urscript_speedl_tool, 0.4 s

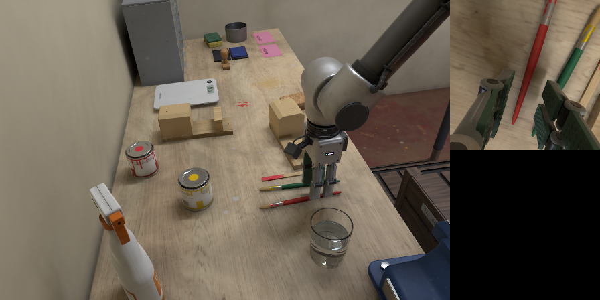R 156 560 565, 0 100 0, -17 0 99, 36. Camera 608, -6 62 78, 100 9 0

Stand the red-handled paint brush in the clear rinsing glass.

speedl(in_tool([0.000, -0.001, 0.065, 0.00, 0.00, 0.00]), a=5)
rq_move(174)
